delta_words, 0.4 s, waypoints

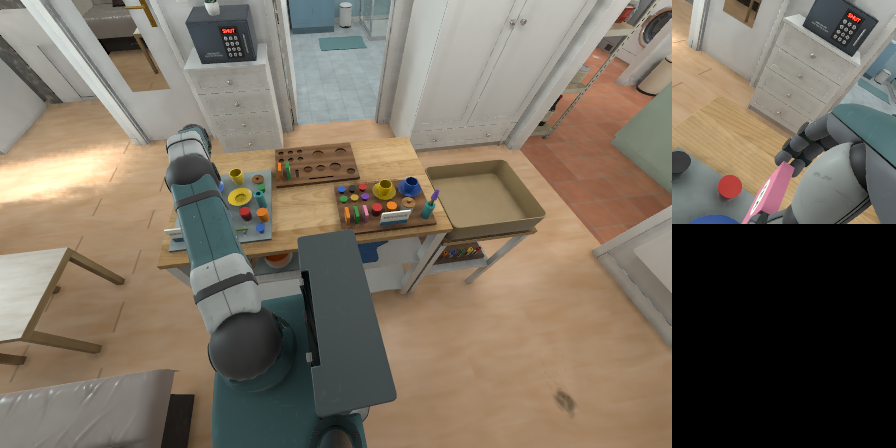R -529 691 784, -25 97 -1, -16 -3 99, 49, tips 15 14 124, 21 78 125, 4 78 125. Base. Head -100 56. Camera 1641, 0 82 57, 100 0 0

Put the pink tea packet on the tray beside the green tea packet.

R right 0 tipnear 1 close 4t500502500i500500501m500499501 B378500501 E504500
